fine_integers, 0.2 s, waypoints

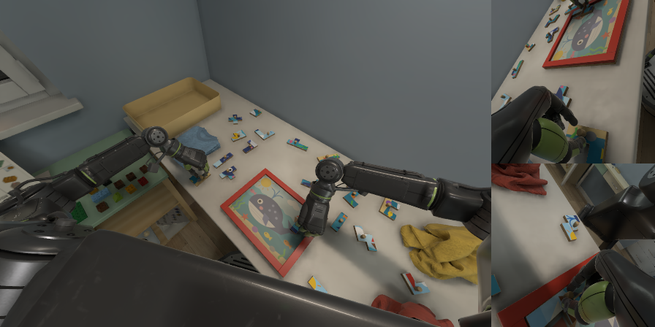R 285 -148 35, -1 5 -100, -100 4 1, 2, tips 15 34 124, 16 58 126, 6 44 71, -10 40 63, -22 40 56. L 394 283 39, 0 0 -100, -21 98 0, 9, tips 15 -29 124, 15 -64 125, 6 -44 74, -10 -40 66, -22 -39 60. Base. Camera 93 19 606, 57 14 -81, 24 -97 0
28537,-14835,3521,-21522,22490,592,185,1506,3384,12447,1579,5752,12583,617,4387,7067,-997,4034,6253,-2150,3965,5635,39409,28338,3859,-3330,31216,57,929,1507,-2947,12433,1508,-6389,12547,624,-4363,7440,-1016,-4006,6603,-2161,-3895,5978,0,0,0

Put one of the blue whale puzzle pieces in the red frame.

28534,-14798,3544,-21525,22484,596,606,1506,2984,12447,1479,6152,12584,611,4370,7116,-1007,4047,6317,-2067,3993,5697,39402,28379,2835,-3337,31210,71,446,1507,-3347,12433,1608,-5889,12547,616,-4430,7406,-1021,-4012,6652,-2105,-3893,6042,3,7,1
